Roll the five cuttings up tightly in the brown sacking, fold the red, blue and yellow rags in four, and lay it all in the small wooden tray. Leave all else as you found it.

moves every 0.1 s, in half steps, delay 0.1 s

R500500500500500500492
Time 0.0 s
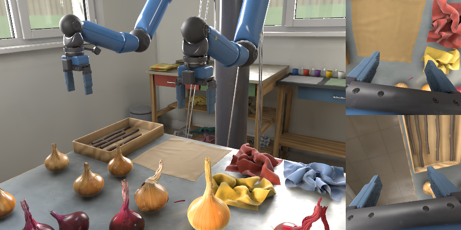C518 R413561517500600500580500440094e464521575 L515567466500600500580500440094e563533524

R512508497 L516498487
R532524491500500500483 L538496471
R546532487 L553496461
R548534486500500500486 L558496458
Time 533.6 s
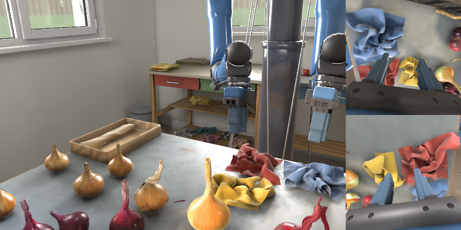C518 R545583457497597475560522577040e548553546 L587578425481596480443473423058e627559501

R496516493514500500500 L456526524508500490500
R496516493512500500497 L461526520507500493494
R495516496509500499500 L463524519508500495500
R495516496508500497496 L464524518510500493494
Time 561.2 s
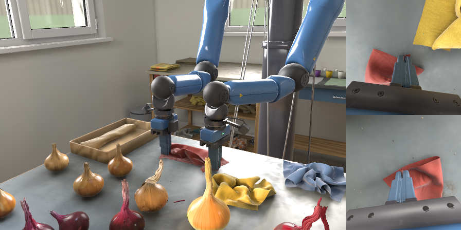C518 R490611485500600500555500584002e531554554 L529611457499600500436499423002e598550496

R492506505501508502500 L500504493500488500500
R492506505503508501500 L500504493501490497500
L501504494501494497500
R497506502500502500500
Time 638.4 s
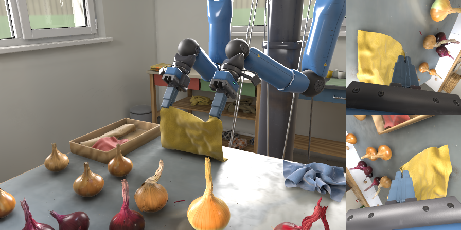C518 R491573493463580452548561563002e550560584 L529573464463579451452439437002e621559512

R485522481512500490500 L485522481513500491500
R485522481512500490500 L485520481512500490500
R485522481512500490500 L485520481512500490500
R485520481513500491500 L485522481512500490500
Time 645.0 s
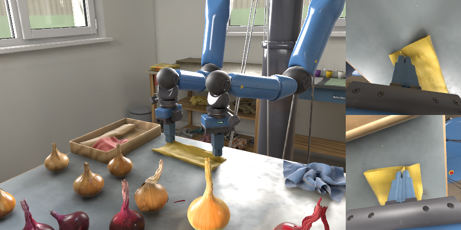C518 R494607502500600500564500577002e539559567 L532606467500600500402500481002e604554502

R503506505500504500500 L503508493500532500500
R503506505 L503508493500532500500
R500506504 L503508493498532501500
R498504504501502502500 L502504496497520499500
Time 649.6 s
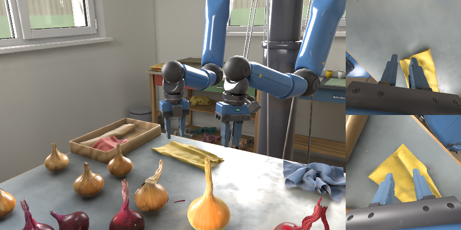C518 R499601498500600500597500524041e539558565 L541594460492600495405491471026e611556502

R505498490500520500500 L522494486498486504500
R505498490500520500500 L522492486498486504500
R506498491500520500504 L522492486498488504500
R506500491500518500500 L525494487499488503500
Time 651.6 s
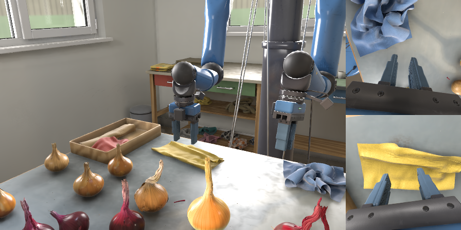C518 R508600485500600500586500449059e538556557 L575589439484597481432475430026e629560510

R510500486500520500500 L540500474499486503500
R510498486500518500500 L541498476499486503500
R510498486499518498500 L540498477497488502503
R506500491 L525500487
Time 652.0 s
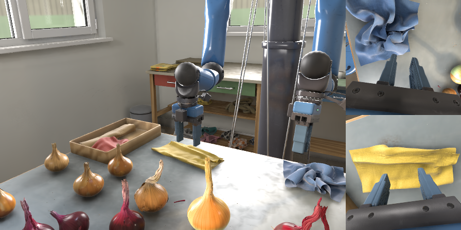C518 R510600481500600500576500435058e538556555 L585589433483596478441473424029e631560511

R502500499500504500500 L507500496500498500500
hold
R500500500
hold
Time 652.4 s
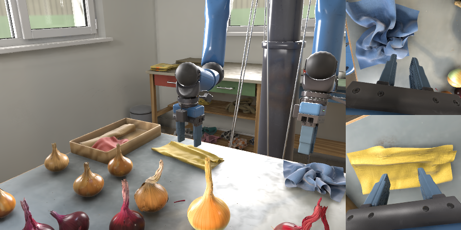C518 R510600481500600500575500434058e538556554 L586589432483596478442473423029e631560511

hold
R498510501500500500503
R498522501500502500500
R498528501500504500500
R498526501500504500500
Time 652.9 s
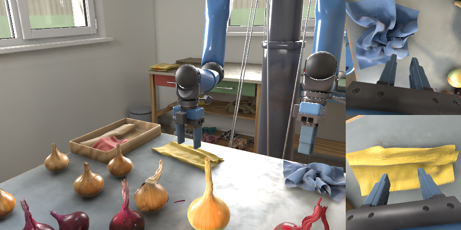C518 R510603481500600500575500434058e538556555 L586589432484596478442473423029e631560511

R496526500500504500500
R497524499500504500500
R500518500
R500512500
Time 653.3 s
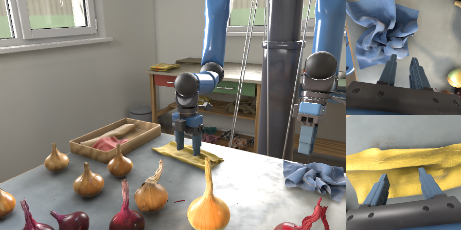C518 R509609481500600500572500431061e538556555 L586589432484596478442473423029e631560511

R500508500
R500508500
R500508500
R500508500
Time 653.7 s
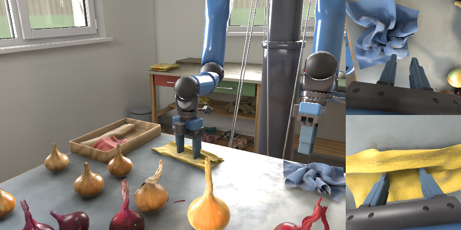C518 R509611481500600500572500431061e538556555 L586589432484596478442473423029e631560511

hold
R500510500500500500497
hold
hold
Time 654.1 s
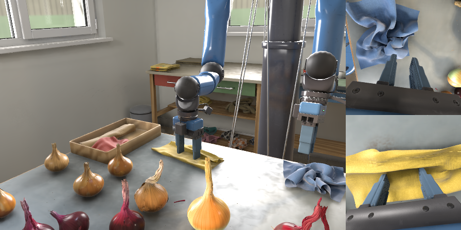C518 R509611481500600500572500431061e538556555 L586589432483596478442472423029e632560511

hold
R498510501500500500497
hold
R499510503500500500497
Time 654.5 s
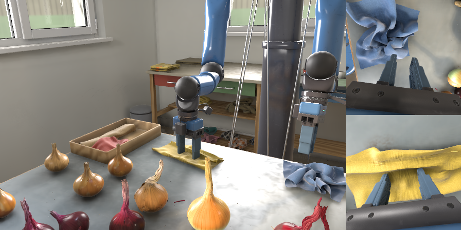C518 R509611481499600500572500431056e538556555 L586589432483596478442472423029e632560511

hold
R501510502501500497497
hold
R501510502500500500496
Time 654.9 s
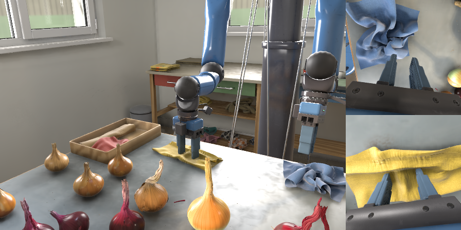C518 R509611481500600500572500431050e538556555 L586589432483596478442472423029e631560511

hold
R501510502499500498496
hold
R500510500502500499496
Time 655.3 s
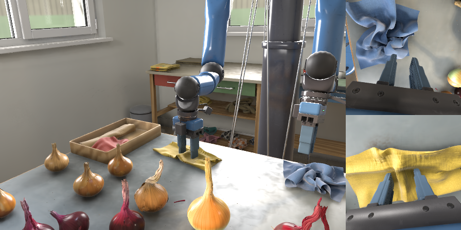C518 R509611481500600500572500431043e538556555 L586589432483596478442472423029e631560511

hold
R501510502499500498496
hold
R501510502500500500496
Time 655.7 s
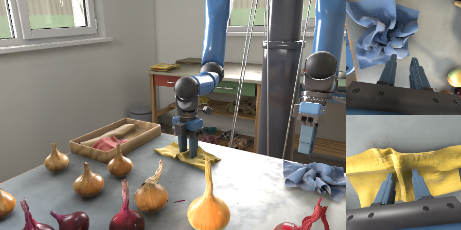C518 R509611481500600500572500431035e538556555 L586589432483596478442472423029e631560511

hold
R501510502502500499496
hold
R501510502499500498495
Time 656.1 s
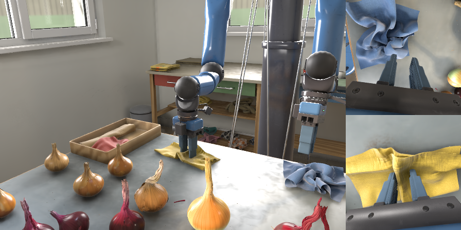C518 R509611481499600500572500431028e538556555 L586589432483596478442472423029e631560511

hold
R499510503500500500494
hold
R500508500502500499495
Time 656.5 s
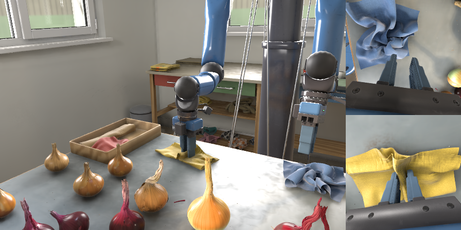C518 R509611481500600500572500431018e538556555 L586589432483596478442472423029e631560511

hold
R500508500500500500495
hold
R501508502500500500497
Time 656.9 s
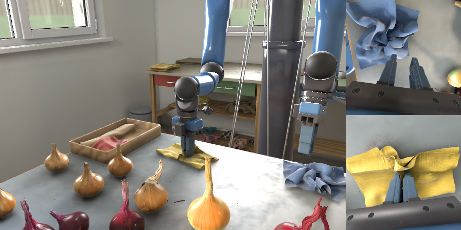C518 R509611480500600500572500431008e538556555 L586589432483596478442472423029e631560511

hold
R499506503502500499497
hold
hold
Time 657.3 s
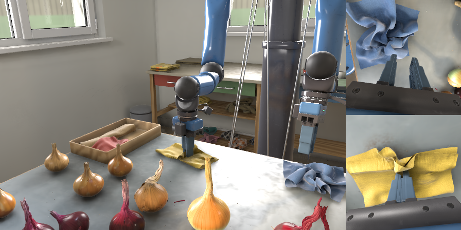C518 R509611480500600500572500431002e538556555 L586589432483596478442472423029e631560511

R501506502500500500504
hold
hold
hold
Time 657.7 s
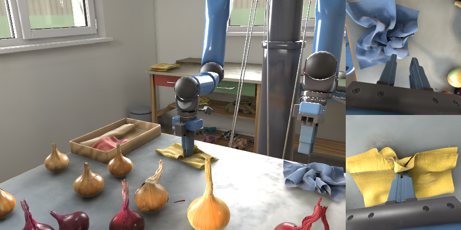C518 R509611480500600500572500431003e538556555 L586589432483596478442472423029e631560511

hold
R499504503
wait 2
R501498502
R500492500
R500484500
R500478500
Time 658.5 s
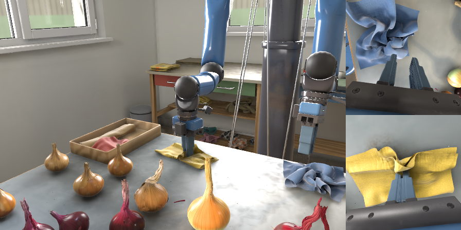C518 R509610481500600500572500431003e538556555 L586589432484596478442473423029e631560511

R500478500
R499476498
R497474499498500501500
R497470499495500503500
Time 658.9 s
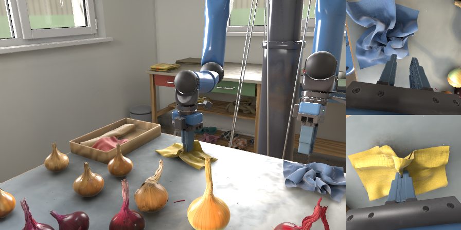C518 R509606480500600500572500431003e538556554 L586589432484596478442473423029e631560511

R497468499493500504500
R498466497493500504500
R496464498493500504500
R496466498494498506500
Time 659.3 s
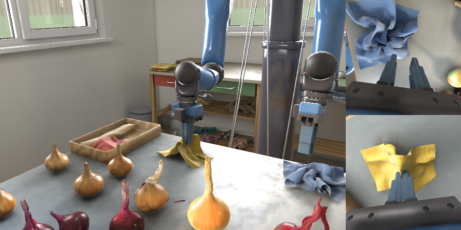C518 R508598480497600496572499431003e538556555 L586589432484596478442473423029e631560511

R494468499493494507500
R494468499492490510500
R494468499490488511500
R494470499490488511500
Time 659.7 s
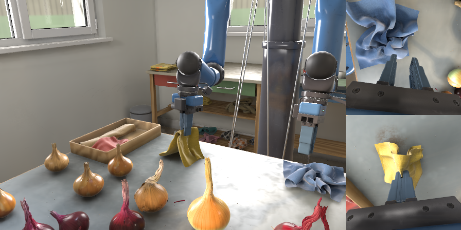C518 R507591480492599490575500434003e539556557 L586589432484596478442473423029e631560511

R493472500490488511500
R493472500490486511500
R491474501490486511500
R489478502490486511500
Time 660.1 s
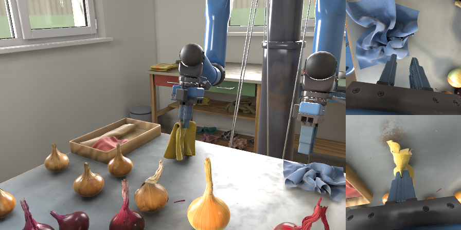C518 R506584479485597481582501442003e541557560 L586589432484596478442473423029e631560511

R488480503493482512500
R485482507499478513500
R482482509501474513500
R478482510501474513500
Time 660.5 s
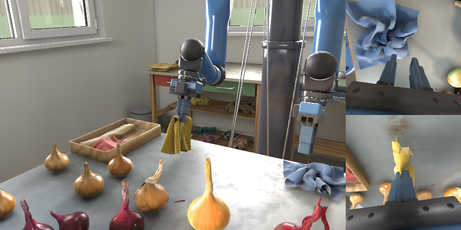C518 R503580480479594474588507454003e541558563 L586589432484596478442473423029e631560511

R473482513501474513500
R474484515503476512500
R485490510501484509500
hold
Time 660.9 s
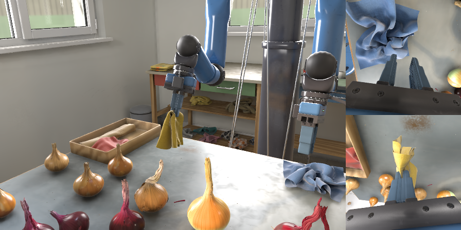C518 R498576483476593471595516472003e541558565 L586589432484596478442473423029e631560511

R500500500
hold
hold
R485492510502488506500
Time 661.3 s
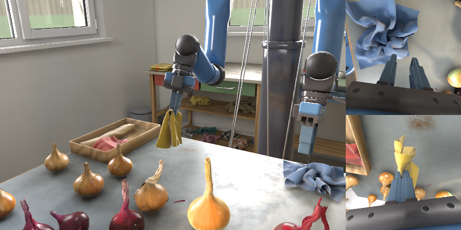C518 R497576483475592470595518475003e541559565 L586589432484596478442473423029e631560511

R470486520502478511500
R465486523501474513500
R464488521501474513500
R464490521501474513500
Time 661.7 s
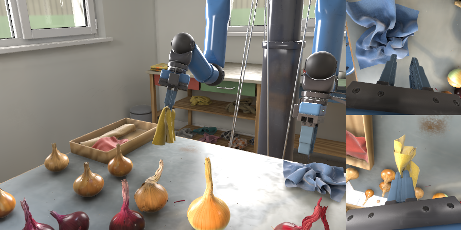C518 R492574487473591468596524488003e541559567 L586589432484596478442473423029e631560511

R465492520501474513500
R466494522503474515500
R468496521503474515500
R470498520503476512500
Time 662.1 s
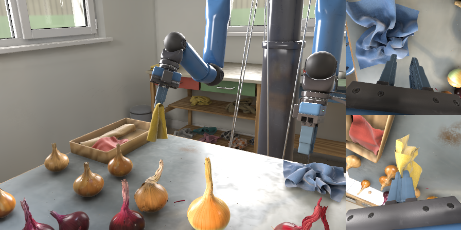C518 R484572491471588463594534508003e540559570 L586589432484596478442473423029e631560511

R469498518504478509500
R470500520507478510500
R470500520507480510500
R470500520507480510500
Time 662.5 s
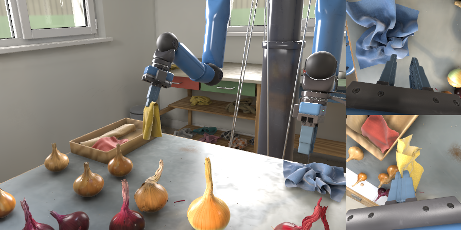C518 R477572495471587461587541526003e540559571 L586589432484596478442473423029e631560511

R470500520507478510500
R470500520505478508500
R468500521505480508500
R468502521507480510500
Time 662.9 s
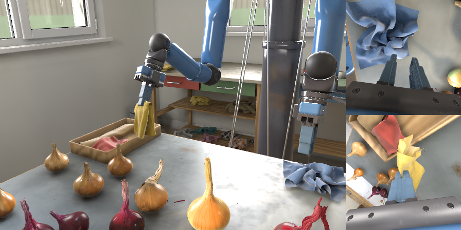C518 R470572500471587460578546542003e538559571 L586589432484596478442473423029e631560511

R468504521507478510500
R471504521507478510500
R469502522507480510500
R468504521507480510500
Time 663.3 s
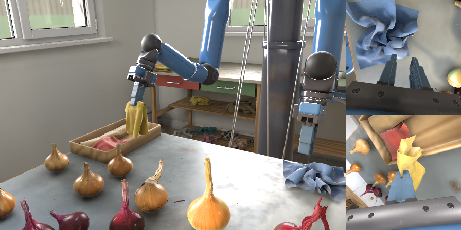C518 R463573504471587459567549557003e536559571 L586589432484596478442473423029e631560511

R468506521507478510500
R469508522505478508500
R471508521505482508500
R483504514504490507500
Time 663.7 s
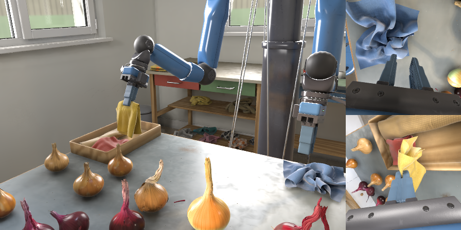C518 R455574510472587458551550570003e532558571 L586589432484596478442473423029e631560511

R495500503501496502500
R500498500
hold
hold
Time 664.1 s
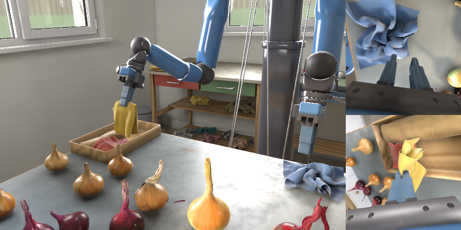C518 R453575511472587458548550572003e532558571 L586589432484596478442473423029e631560511

hold
hold
hold
hold
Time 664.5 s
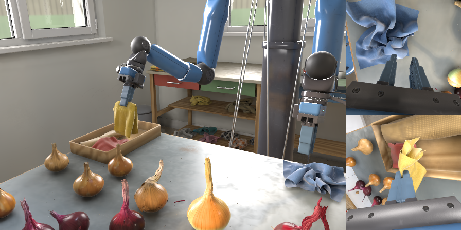C518 R453574511472587458548550572003e532558571 L586589432484596478442473423029e631560511

hold
hold
hold
hold
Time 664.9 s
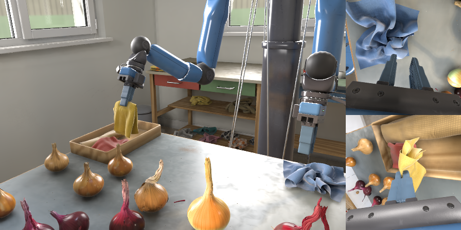C518 R453574511472587458548550572003e532558571 L586589432484596478442473423029e631560511

R495506492497500502500
R487512484493500504500
R486516485492500505500
R488516489492500505500
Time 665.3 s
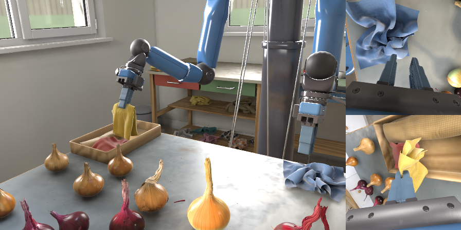C518 R452576508471585456547553570003e532558572 L586589432484596478442473423029e631560511

R492516491492500505500
R497518495494500506500
R499520498494500506500
R501520502492500505500
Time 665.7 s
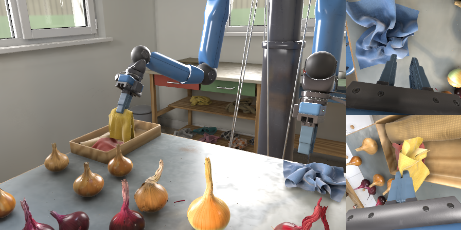C518 R450581507467581451545559567003e534559573 L586589432484596478442473423029e631560511

R502522503492500505500
R503524505492500505500
R503522505492500505500
R505520504493500504500
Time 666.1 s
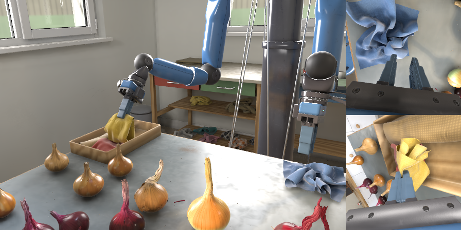C518 R450586507464576446542565563003e539560576 L586589432484596478442473423029e631560511

R506518506493500504500
R507518510495500503500
R508518512496500505500
R510518512495500503500
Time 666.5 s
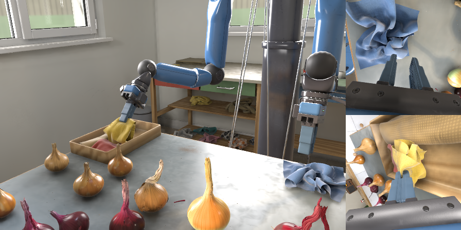C518 R452590509462573443540569561003e543560579 L586589432484596478442473423029e631560511

R510516512495500503500
R510516515497500502500
R511516517497500502500
R513516516495500503500
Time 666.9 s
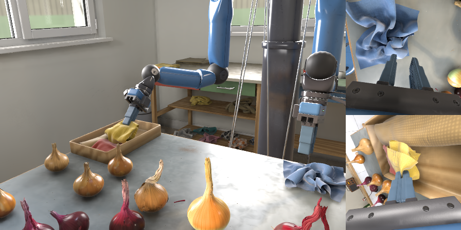C518 R454594512461570440539571558003e548560581 L586589432484596478442473423029e631560511

R513514516495500503500
R511512517495500503500
R510512515
R511514514500500500500
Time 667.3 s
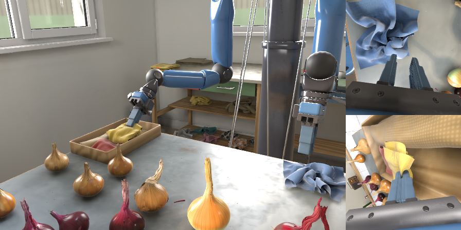C518 R456597516459567438537574556003e553560583 L586589432484596478442473423029e631560511

R511514514502500499500
R511512517
R511512517502500499500
R511512514503500498500
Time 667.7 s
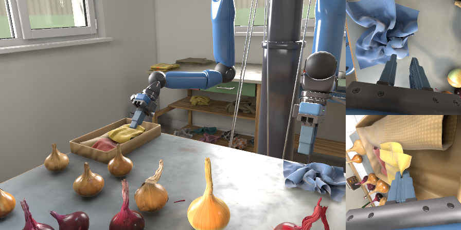C518 R459600519459568438538574556003e557560585 L586589432484596478442473423029e631560511

R511510514
R510510515
R510508515502500499500
R510506512
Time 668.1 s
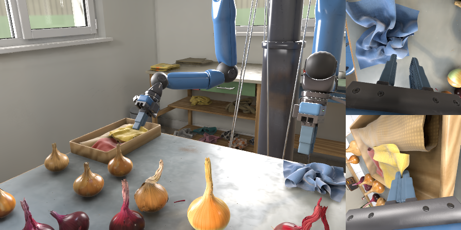C518 R461603522460569439538572557003e559560585 L586589432484596478442473423029e631560511

R509506511503500498500
R508506512507500496500
R507504510508500495500
R507504510508500495500
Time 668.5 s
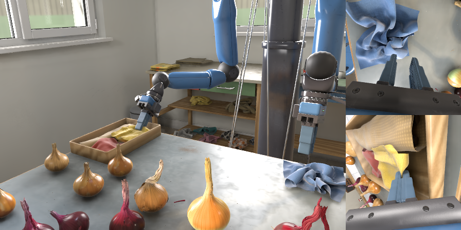C518 R463604525462572442540569560003e561559586 L586589432484596478442473423029e631560511

R508502509508500495500
R507502507507500496500
hold
R501500502502500499500
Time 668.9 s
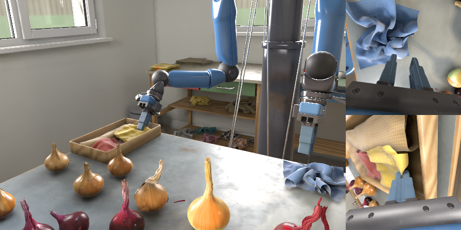C518 R465605527464576446542565564003e561559586 L586589432484596478442473423029e631560511

hold
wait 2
R499500498500500500510
R499500498500500500508
hold
